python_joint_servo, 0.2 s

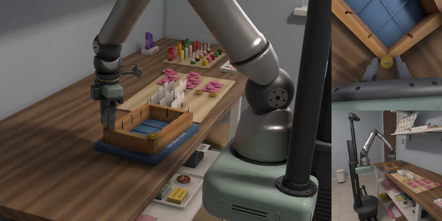R joints -33 33 -41 118 33 41 101, 482 -6 81, 0 0 -100, -76 65 0, 38. Torso joints 502. Base. Camera -169 1185 639, 35 -87 -36, -92 -38 4
arm.servo_j([-0.570, 0.572, -0.713, 2.061, 0.572, 0.714, 1.761])
arm.gripper.move(0.038)
torso.move(0.502)
base.move(0.000, 0.000, 0.000)

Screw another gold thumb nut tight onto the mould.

arm.servo_j([-0.579, 0.560, -0.724, 2.060, 0.560, 0.726, 1.770])
